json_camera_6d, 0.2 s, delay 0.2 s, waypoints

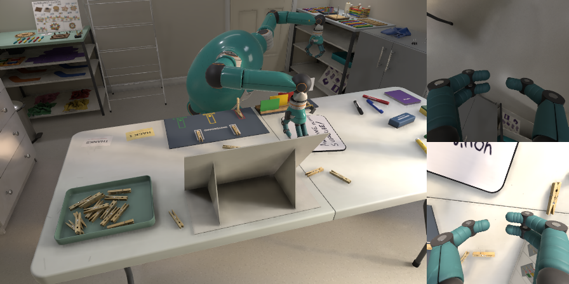R 312 -11 1122, 3 82 57, 40 51 -76, 24, tips 0 -21 129, 12 20 131, -12 20 131. L 684 -581 1934, 4 83 56, -73 -36 58, 24, tips 0 21 129, 12 -20 131, -12 -20 131. Base. Camera 1451, -3 -82 -57
{"right": {"position": [0.312, -0.011, 1.122], "rotation": [0.917, -0.248, 0.312, 0.398, 0.511, -0.762], "gripper": 0.024, "thumb": [0.000, -0.021, 0.129], "index": [0.012, 0.020, 0.131], "middle": [-0.012, 0.020, 0.131]}, "left": {"position": [0.684, -0.581, 1.934], "rotation": [-0.685, 0.432, -0.586, -0.727, -0.362, 0.583], "gripper": 0.024, "thumb": [0.000, 0.021, 0.129], "index": [0.012, -0.020, 0.131], "middle": [-0.012, -0.020, 0.131]}, "base": [0.000, 0.000, 0.000]}

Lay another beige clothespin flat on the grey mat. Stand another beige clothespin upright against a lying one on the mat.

{"right": {"position": [0.311, -0.010, 1.121], "rotation": [0.917, -0.251, 0.311, 0.398, 0.509, -0.763], "gripper": 0.025, "thumb": [0.000, -0.022, 0.130], "index": [0.012, 0.020, 0.131], "middle": [-0.012, 0.020, 0.131]}, "left": {"position": [0.684, -0.582, 1.934], "rotation": [-0.685, 0.433, -0.585, -0.727, -0.363, 0.583], "gripper": 0.023, "thumb": [0.000, 0.021, 0.129], "index": [0.012, -0.019, 0.130], "middle": [-0.012, -0.020, 0.131]}, "base": [0.009, 0.003, 0.040]}
